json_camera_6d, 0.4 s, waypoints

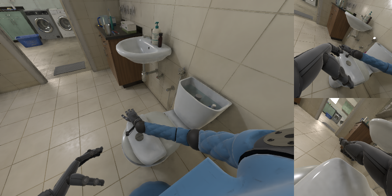R -127 172 782, -17 42 89, -45 -84 31, 0, tips 67 95 79, 27 81 104, 6 85 111, -16 79 106. L -187 265 389, 83 13 55, 38 58 -71, 96, tips 17 13 122, 29 -106 124, 6 -107 125, -18 -107 121. Head -28 46. Camera 708, 0 -70 -72
{"right": {"position": [-0.127, 0.172, 0.782], "rotation": [-0.878, 0.344, -0.332, -0.447, -0.838, 0.313], "gripper": 0.000, "thumb": [0.067, 0.095, 0.079], "index": [0.027, 0.081, 0.104], "middle": [0.006, 0.085, 0.111], "ring": [-0.016, 0.079, 0.106]}, "left": {"position": [-0.187, 0.265, 0.389], "rotation": [0.412, -0.802, -0.433, 0.385, 0.584, -0.715], "gripper": 0.096, "thumb": [0.017, 0.013, 0.122], "index": [0.029, -0.106, 0.124], "middle": [0.006, -0.107, 0.125], "ring": [-0.018, -0.107, 0.121]}, "head": [-0.488, 0.796]}

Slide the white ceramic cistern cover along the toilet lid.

{"right": {"position": [-0.124, 0.199, 0.800], "rotation": [-0.877, 0.346, -0.333, -0.448, -0.839, 0.309], "gripper": 0.000, "thumb": [0.067, 0.094, 0.080], "index": [0.027, 0.081, 0.105], "middle": [0.006, 0.084, 0.110], "ring": [-0.016, 0.078, 0.106]}, "left": {"position": [-0.187, 0.265, 0.388], "rotation": [0.411, -0.802, -0.433, 0.384, 0.584, -0.715], "gripper": 0.096, "thumb": [0.017, 0.013, 0.122], "index": [0.029, -0.106, 0.124], "middle": [0.006, -0.107, 0.125], "ring": [-0.018, -0.107, 0.121]}, "head": [-0.487, 0.797]}
